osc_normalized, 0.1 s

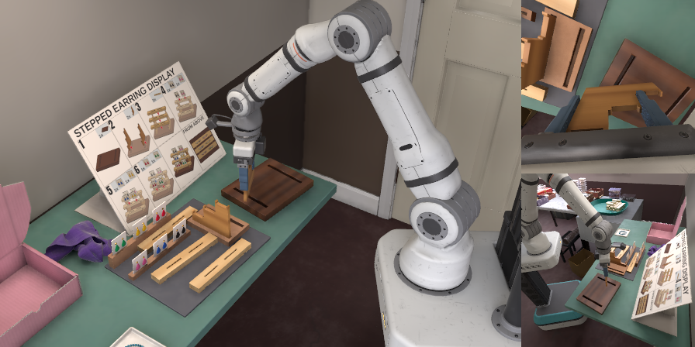R 478 -291 112, 0 0 -100, -12 -99 0, 79. Base. Camera 387 1021 1111, 3 -80 -60, -100 -4 -1

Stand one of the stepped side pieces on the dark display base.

[-0.048, -0.086, 0.000, -0.001, -0.003, -0.328, -0.25, 0.000, 0.000, 0.000]
